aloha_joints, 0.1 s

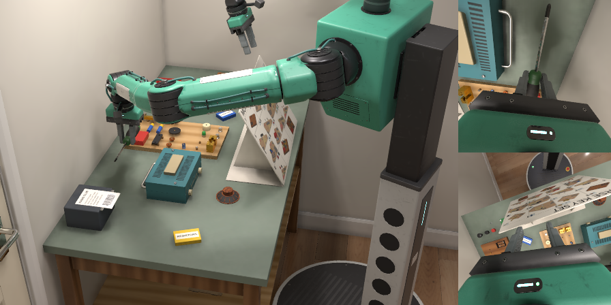R joints 98 25 -95 96 113 -99 57, 515 -77 349, -33 -9 -94, -26 97 0, 50. L joints 77 39 -95 66 86 -74 -40, 714 339 121, 0 0 -100, 93 38 0, 26. Torso joints 768. Base. Camera -585 1589 1245, 48 -68 -55, -81 -58 0
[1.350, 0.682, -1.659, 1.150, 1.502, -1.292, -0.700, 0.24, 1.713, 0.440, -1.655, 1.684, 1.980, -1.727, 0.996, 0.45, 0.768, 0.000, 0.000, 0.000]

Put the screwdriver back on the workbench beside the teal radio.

[1.282, 0.647, -1.656, 1.088, 1.478, -1.234, -0.717, 0.00, 1.713, 0.440, -1.655, 1.684, 1.980, -1.727, 0.995, 0.45, 0.768, 0.000, 0.000, 0.000]
